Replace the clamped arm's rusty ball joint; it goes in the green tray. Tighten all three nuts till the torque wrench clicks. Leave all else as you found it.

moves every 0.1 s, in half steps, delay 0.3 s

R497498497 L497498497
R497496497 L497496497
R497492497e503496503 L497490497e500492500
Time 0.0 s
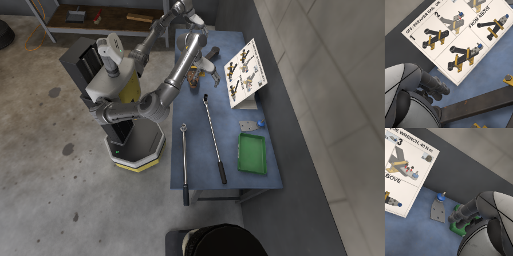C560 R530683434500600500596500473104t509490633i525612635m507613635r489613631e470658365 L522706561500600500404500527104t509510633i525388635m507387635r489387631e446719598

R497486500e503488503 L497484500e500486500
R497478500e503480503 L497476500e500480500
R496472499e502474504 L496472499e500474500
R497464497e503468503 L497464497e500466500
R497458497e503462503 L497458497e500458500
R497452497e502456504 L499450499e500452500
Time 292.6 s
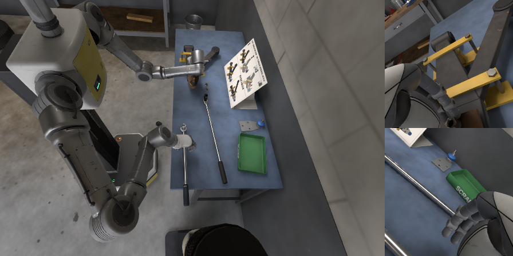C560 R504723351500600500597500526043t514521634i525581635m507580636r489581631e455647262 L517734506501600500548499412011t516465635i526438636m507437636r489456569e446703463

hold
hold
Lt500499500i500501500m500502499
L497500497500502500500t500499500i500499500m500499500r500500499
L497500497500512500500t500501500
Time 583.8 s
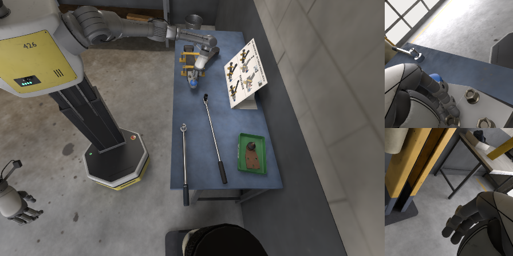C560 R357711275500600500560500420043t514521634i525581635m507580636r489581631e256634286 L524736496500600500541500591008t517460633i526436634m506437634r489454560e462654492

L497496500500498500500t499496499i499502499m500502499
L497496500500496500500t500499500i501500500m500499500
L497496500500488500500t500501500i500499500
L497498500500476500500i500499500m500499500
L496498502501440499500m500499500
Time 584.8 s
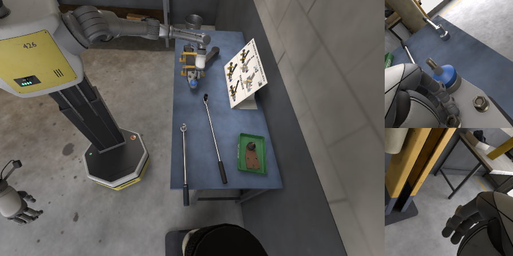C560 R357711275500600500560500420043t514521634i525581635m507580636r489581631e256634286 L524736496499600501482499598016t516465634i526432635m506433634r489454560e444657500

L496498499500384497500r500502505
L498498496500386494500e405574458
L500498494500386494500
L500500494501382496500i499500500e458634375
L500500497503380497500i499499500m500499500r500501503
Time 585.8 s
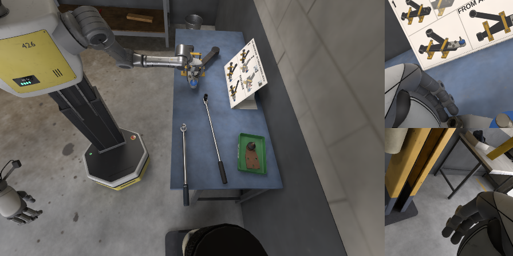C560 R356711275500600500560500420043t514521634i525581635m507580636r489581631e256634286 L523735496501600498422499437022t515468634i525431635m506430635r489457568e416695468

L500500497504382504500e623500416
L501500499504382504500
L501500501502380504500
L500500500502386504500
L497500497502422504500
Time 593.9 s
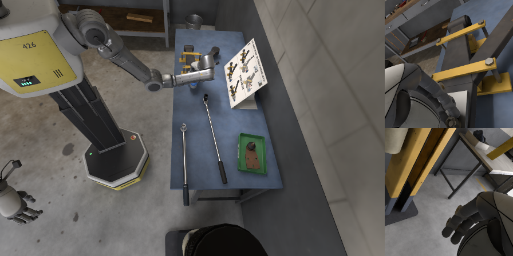C560 R357711275500600500560500420043t514521634i525581635m507580636r489581631e256634286 L524735495500600500539500408012t516464635i526436635m507436636r489457571e449698442

L495500506499618499500t501485494r500500497e383486598
L493500507499618499500t501485495r500500497
L496500507499620499500t501483494i499506498r500500497
L496500507499620499500t501479492i499508497m500510495r500499497
L497500509497620497500t501478491r500499497
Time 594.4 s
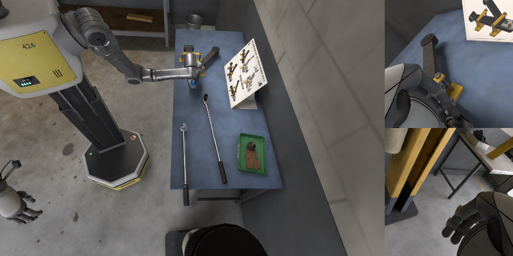C560 R356711275500600500560500420043t514521634i525581635m507580636r489581631e256634286 L523736495499600500440500420010t516463634i525436634m506436635r489457566e420698463

L497500509497618497500t501478492m500511495r500499497
L499500510497618497500t501478492r500499498e524358638
L500500508497616500500t501478492e560364609
L500502508497614500500t501479492r500498499
L502502507497614500500t500480492i498509497
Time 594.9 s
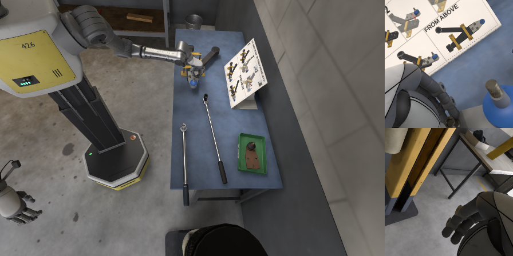C560 R356711275500600500560500420043t514521634i525581635m507580636r489581631e256634286 L523736495499600501401499512009t517462633i525436634m506436635r489455562e413672497

L503500506497616500500t500481492
L504500504497618500500t500481493
L504500501497620500500t500481493
L503500500499620501500t500480493
L503500500500614503500t500480493
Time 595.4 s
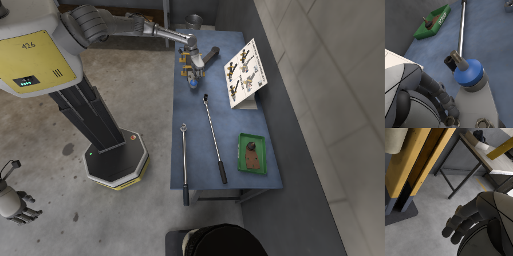C560 R356711275500600500560500420043t514521634i525581635m507580636r489581631e256634286 L523736496500600501457499590009t517461633i525436634m506436635r489453560e439655504

L503498500500578503500t500480493
Lt499481493
L500498500500508500500t499481493
Lt499482493i499509497m500511495
Lt499482493
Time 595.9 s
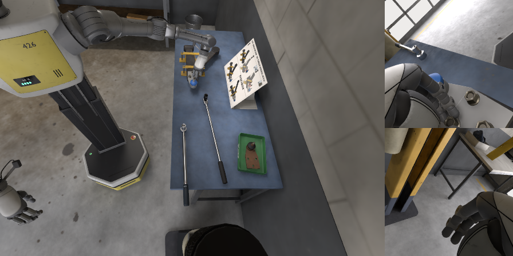C560 R357711275500600500560500420043t514521634i525581635m507580636r489581631e256635286 L523736496500600500540500592009t517461633i525436634m506436635r489453560e462652493

Lt499486495i499507498m500509496
Lt499494498i499502499m500503498
L499500499500498500500t500501500i499500500m500499500
L499500499500490500500i500499500
L499500499500476500500t500501500i500499500m500499500
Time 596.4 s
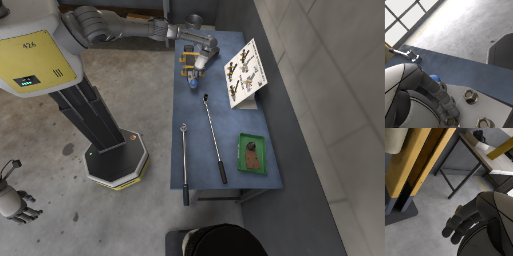C560 R357711275500600500560500420043t514521634i525581635m507580636r489581631e256634286 L523736496500600500541500591010t517462634i526436635m506436635r489453560e463652492

L499500501499442499500i500499500m500499500
L496502502499408499500t500502500i500497500m500497500
L494502503499388499500t500503500i500496500m500496500
L492502503499382499500
L493502504500380497500i500497500e367512537
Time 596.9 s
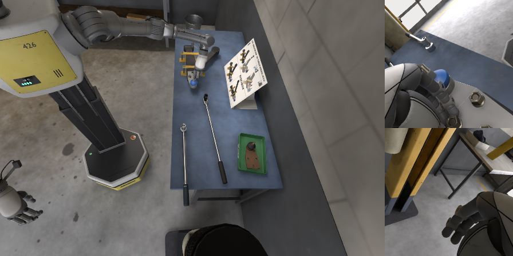C560 R357711275500600500560500420043t514521634i525581635m507580636r489581631e256634286 L524736496499600501505499600015t516464634i526433635m506434635r489453560e452654498

L494502503500380497500t500502500m499498501e373524518
L496502499498382496500e382558485
L498500496498384496500e397594449
L498500496500384494500t500499500m500499501
L500500497501382496500i500502500e455636378
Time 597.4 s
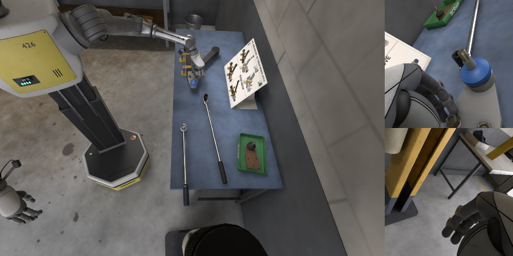C560 R356711275500600500560500420043t514521634i525581635m507580636r489581631e256635286 L523736496498600501417498555021t516467633i525430634m505431635r489453560e421661505

L500502497503382497500i500503500
L500502497503380500500i500503500
L499502499503380500500m500504499
L497502500503380503500m500507498
L494502503503378503500m499510497
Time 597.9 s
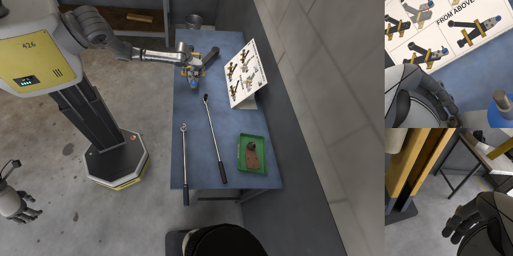C560 R356711275500600500560500420043t514521634i525581635m507580636r489581631e256634286 L523736495500600499410499457022t516467634i526432635m506425637r489453560e413691476

L490502505502378504500m498515495
L485504505503376506500m497519494e618502413
L478504506502376507500m494522493e624484430
L470504505500374508500m492524492e627468441
L465504502499376510500m489526490
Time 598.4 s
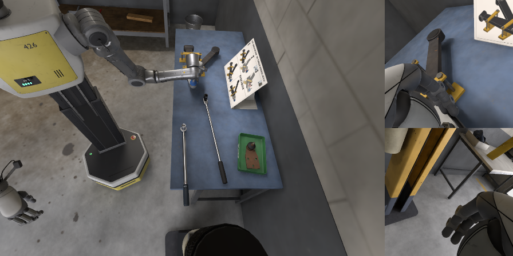C560 R357711275500600500560500420043t514521634i525581635m507580636r489581631e256634286 L527735495503600499489499401025t516467634i526432635m514417639r489453560e438700448

L455504496498408511500m489527489
L460502490499452507500m494516492
L484498491499484504500m498509496
Lm499502499
Lt500501500i500498501m501492506r500503509
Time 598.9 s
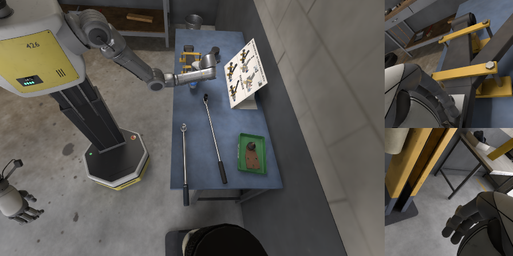C560 R356711275500600500560500420043t514521634i525581635m507580636r489581631e255634286 L523736496501600500563499423015t515468634i525433634m505441630r489453560e460693438

Li500501501m503493507r500503511
L499500504500502500500i500502501m503490506
Li500503501m502494502
L497500503500504500500m500499500
L499502501500510500500t501489498i499504499m500507498r500500499
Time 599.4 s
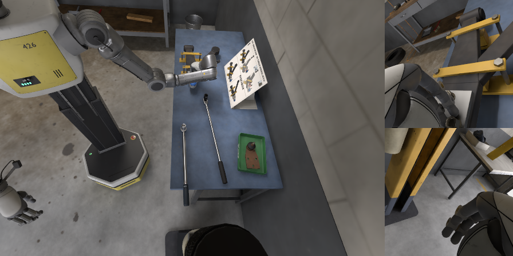C560 R357711275500600500560500420043t514521634i525581635m507580636r489581631e256634286 L523736495500600500565500424017t515468634i525434635m506436635r489456570e461692438

L500502500499520499500t502476493i499509496m499514495r500500497
L499502501499552499500t504466486i498515493m499517492
L497502503499588499500t502474489i498513494m499514493r500500497
L496500502500610500500t502475489m500515493r500500497e378538548
L494500503499614499500t502476490i498511496r500500497
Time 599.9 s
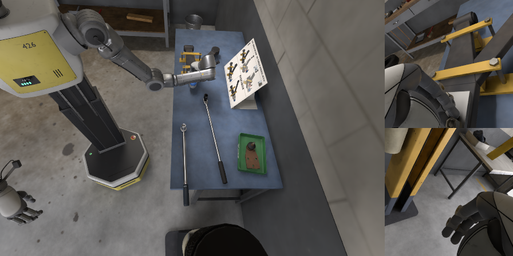C560 R357711275500600500560500420043t514521634i525581635m507580636r489581631e256634286 L523736495500600500550500413008t517462633i525438634m506438635r489456569e456695439

L496500504499616499500t502477491i498511496m500514494r500500497
L497500503499616499500t501479492i498510497m499512495r500499497e382494587
L497500503500616497500t501480493i498508498r500499497
L497500503497616497500t501482494i498507498m499510495r500499497
L496500504497616497500t501484495i498506498m499509496
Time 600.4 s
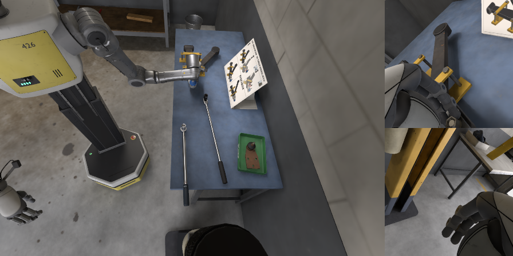C560 R356711275500600500560500420043t514521634i525581635m507580636r489581631e256634286 L523736495499600501455500411008t517462633i526438634m507438635r489456564e427700455

L497500503499616499500t500486495i498505498m499508496r500499498
L499500504499616499500t500488496i498504498
L497500506497616500500t500488496r499498499
L497500506496612499500t500486495i499505498e539358625
L497502506497610500500t501484494i499507497m501510495e568380586
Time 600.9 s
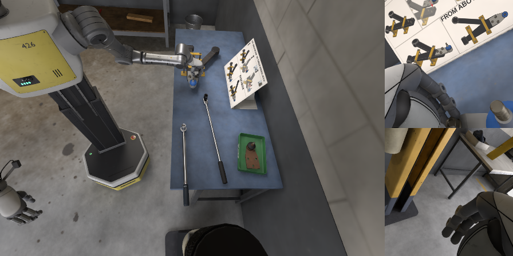C560 R356711275500600500560500420043t514521634i525581635m507580636r489581631e256634286 L523736495499600502400499491008t516463633i525438634m506438635r489454561e412682487

L497502506497610500500t501482493i499509497
L499502504499614501500t501481493m500511495
L500500503497616500500t501481493i498510497m499512494
L499500501497614503500t501481493
L499498501499584501500t500482493m500513494
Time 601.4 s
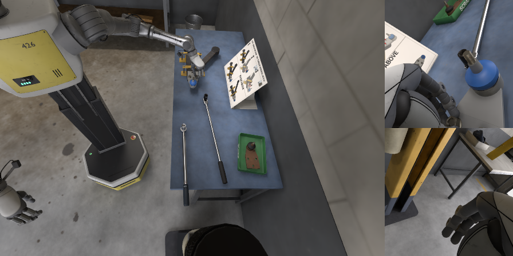C560 R356711275500600500560500420043t514521634i525581635m507580636r489581631e256634286 L523736496500600502437499578008t517462633i526437634m507438635r488453560e429657506

L499498501499540501500t500482493m501512494
Lt500483494i498509497m501511495
Lt500484494i498509497m500510495
L496498502501502501500t500485495i498508498
L496500502501518501500t500486495m500509495
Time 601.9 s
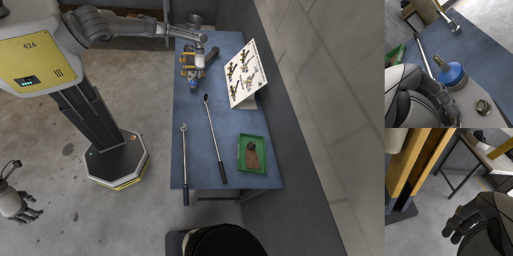C560 R357711275500600500560500420043t514521634i525581635m507580636r489581631e256634286 L524736496500600499490501599007t517461633i526436635m506439635r488453560e447654501

L497500500501542501500t499487496m500509496
L497500500500564500500t499487496i498507498
L497500500500578500500t499487496m500507497
L494500500501562501500t499487496m500504498
L492500503501532501500t499489496i499507498m500501499
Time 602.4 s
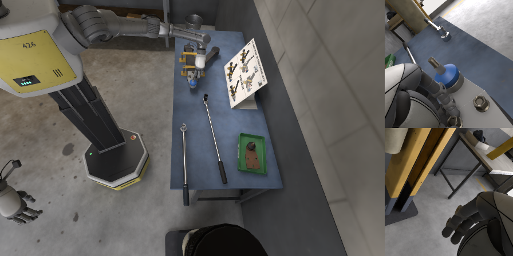C560 R357711275500600500560500420043t514521634i525581635m507580636r489581631e256634286 L524736496500600500515500599008t516463633i526436635m506441634r488453560e455653497

Lt499489497i499508498m500501500
L492500506t499489497
Lt499490497
Lt499491497i499507498
Lt499496499i499504499m500501500
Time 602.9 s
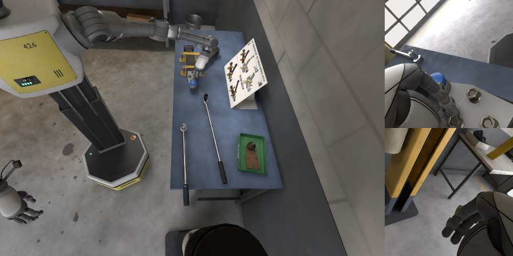C560 R357711275500600500560500420043t514521634i525581635m507580636r489581631e256634286 L524736495500600499542501591006t517462633i526435636m506443634r488453560e463652492

Lt500501500i499500500m500499500
Li500499500
Lt500501500i500499500m500498500
L492490503t500501500i500499500
L492472503t500502500i500498500m500497500
L493448504t499505500i500494500m500492500r500501502
L494430503500498500500t499509500i500492499m501485499r500502505
L496426502500482500500t498512500i500491499m501483500r500501506
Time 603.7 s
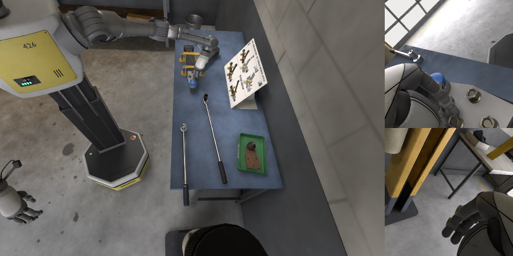C560 R357711275500600500560500420043t514521634i525581635m507580636r489581631e256634286 L524735495500600500542500591011t516464634i525433636m506441635r488453560e462651493

L496430499500460500500t498512500i500491500m501486501r501501506
L490444499500436500500t499507500i500494500r501501505
L487464499499416499500i500497500r501502504e401490550
L484478499497406497500r500501503e387514539
L484480496497404497500r500501502e379552515
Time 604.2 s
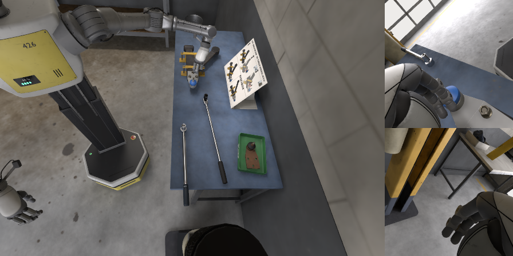C560 R357711275500600500560500420043t514521634i525581635m507580636r489581631e256634286 L523718496500600501525499597040t514477634i525421635m507422635r489455567e450644504

L486482495497404497500e380572497
L487482496497404497500e390580479
L487482496499404499500e400570475
L487482496500402497500e413564470
L489484495500408497500e430560464
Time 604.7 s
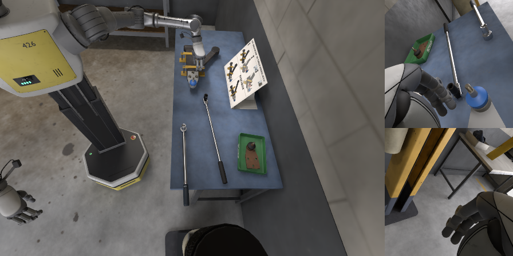C560 R356711275500600500560500420043t514521634i525581635m507580636r489581631e256634286 L520713495499600501447499585043t514479634i525420635m507420635r489457571e422655508

L490484496500414497500e450566453
L493486496500426497500
L493490496501438499500
L494494497501460499500
hold
